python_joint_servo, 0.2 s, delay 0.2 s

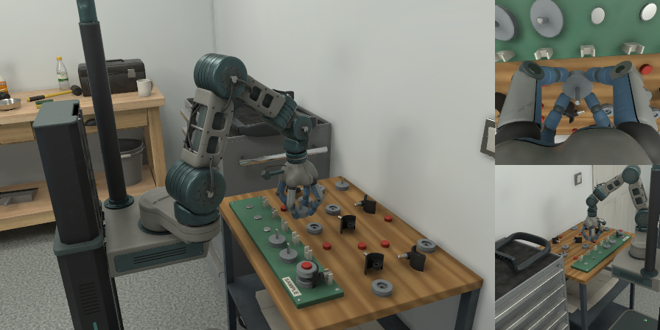R joints 67 -87 12 121 3 42 -25, 450 -50 90, 8 -1 -100, 74 67 5, 43, tips 0 -32 156, 31 0 156, 0 31 157, -31 0 156. Torso joints 541. Base. Camera -38 -1086 714, 28 88 -39, 95 -31 -3
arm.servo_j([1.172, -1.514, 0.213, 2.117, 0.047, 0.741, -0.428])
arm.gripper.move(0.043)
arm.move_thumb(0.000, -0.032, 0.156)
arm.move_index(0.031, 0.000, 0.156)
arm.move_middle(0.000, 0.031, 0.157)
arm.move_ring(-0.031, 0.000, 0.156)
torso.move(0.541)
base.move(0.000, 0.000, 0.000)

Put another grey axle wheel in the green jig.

arm.servo_j([1.178, -1.742, 0.070, 2.378, 0.056, 0.642, -0.184])
arm.gripper.move(0.028)
arm.move_thumb(0.000, -0.019, 0.151)
arm.move_index(0.010, 0.000, 0.147)
arm.move_middle(0.000, 0.009, 0.147)
arm.move_ring(-0.011, 0.000, 0.147)
